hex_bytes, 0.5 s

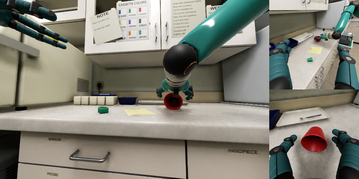R 178 0 415, 31 35 88, 94 0 -33, 98, tips 0 -58 146, 12 57 147, -12 59 147. L -209 -168 228, 84 15 52, 51 13 -85, 126, tips 0 75 145, 12 -74 147, -12 -74 147. Camera 65, 0 -7 100, 100 0 0

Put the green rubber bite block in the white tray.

70880789B7F687580F4C78008228018007BD7FC8007CC7FF800800800800800800000800800800800800800800800800
